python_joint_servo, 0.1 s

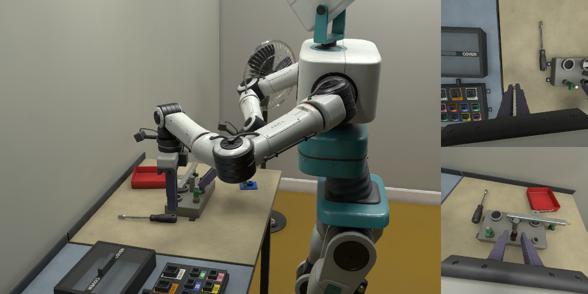R joints 64 16 -100 116 -159 97 104, 434 -20 852, 64 -3 -76, -3 -100 1, 35. L joints 70 49 -73 101 -103 94 55, 465 244 903, 0 0 -100, 8 -100 0, 7. Torso joints 392. Base. Camera 91 1486 1588, 17 -91 -37, -98 -19 0
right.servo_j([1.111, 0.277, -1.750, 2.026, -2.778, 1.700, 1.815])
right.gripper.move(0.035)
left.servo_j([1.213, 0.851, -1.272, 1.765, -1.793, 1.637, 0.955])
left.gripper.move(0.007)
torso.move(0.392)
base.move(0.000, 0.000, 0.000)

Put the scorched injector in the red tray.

right.servo_j([1.144, 0.273, -1.795, 1.996, -2.761, 1.649, 1.846])
left.servo_j([1.212, 0.851, -1.272, 1.765, -1.794, 1.636, 0.955])
left.gripper.move(0.000)
